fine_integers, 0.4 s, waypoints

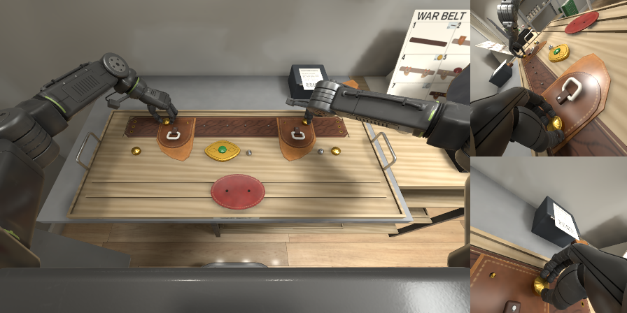R 592 -241 36, 1 0 -100, 91 -41 1, 11, tips 6 28 103, 20 50 104, 5 52 105, -8 36 47, -18 35 43. L 594 231 32, 1 0 -100, 2 100 0, 19, tips 17 -24 104, 21 -57 105, 4 -54 104, -8 -36 47, -18 -35 43. Base. Head 0 58. Camera 124 1 552, 53 0 -85, 0 -100 0
59216,-24105,3584,26319,17041,210,1064,553,2791,10272,1974,5010,10421,492,5220,10457,-850,3616,4703,-1819,3477,4267,59385,23137,3150,286,31340,-46,1882,1681,-2380,10444,2060,-5687,10547,399,-5356,10446,-848,-3580,4654,-1838,-3546,4266,0,0,0,-16,10113

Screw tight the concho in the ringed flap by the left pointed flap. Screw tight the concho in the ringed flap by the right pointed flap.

59126,-24032,3203,26930,16116,83,0,1371,4125,9877,1875,4631,10325,483,4506,10149,-850,3615,4800,-1818,3477,4366,59208,23010,3150,1432,31405,-1,438,970,-4277,9845,1895,-4666,10258,527,-4822,10185,-857,-3600,4632,-1806,-3546,4262,-8,8,-1,-17,10110
